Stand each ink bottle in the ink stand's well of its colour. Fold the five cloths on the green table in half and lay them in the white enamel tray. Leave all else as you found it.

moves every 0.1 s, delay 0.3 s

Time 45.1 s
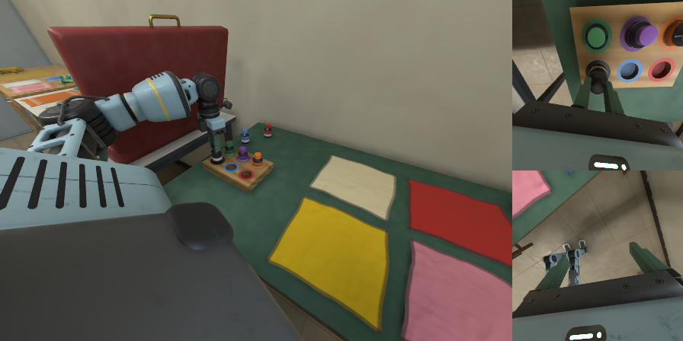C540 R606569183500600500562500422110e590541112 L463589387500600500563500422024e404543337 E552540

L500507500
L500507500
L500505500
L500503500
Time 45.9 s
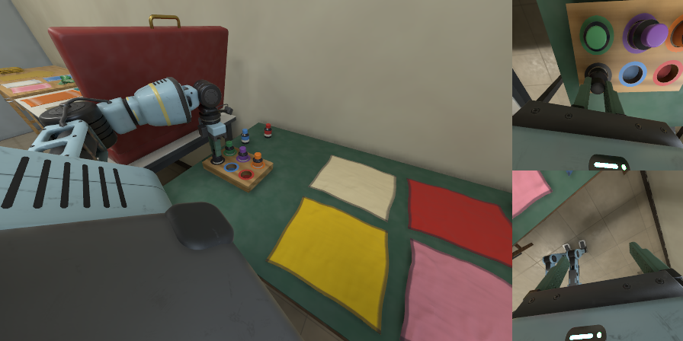C540 R606569183500600500562500422110e590541112 L463594387500600500563500422024e404544337 E552540

hold
L500499500
hold
hold
hold
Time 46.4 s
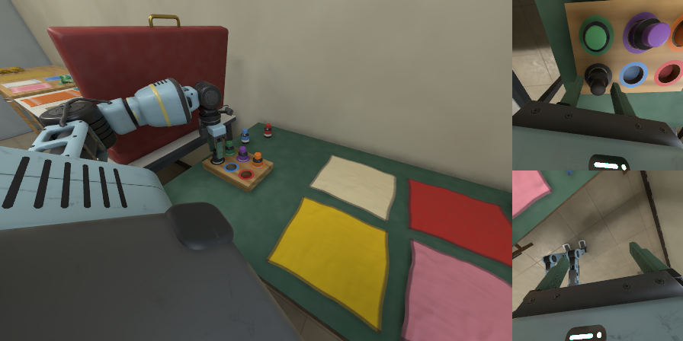C540 R606569183500600500562500422110e590541112 L463595387500600500562500421051e404544337 E552540

hold
L500497500
L500493500
L500488500
L500483500
L500481500
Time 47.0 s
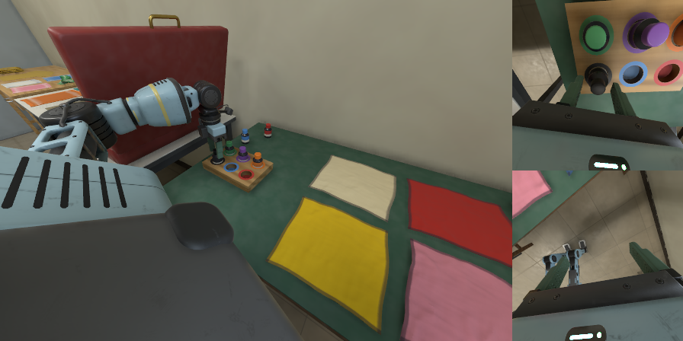C540 R606569183500600500562500422110e590541112 L463594387500600500562500421051e404544337 E552540

L500481500
L500486501
L500492500
L500496500
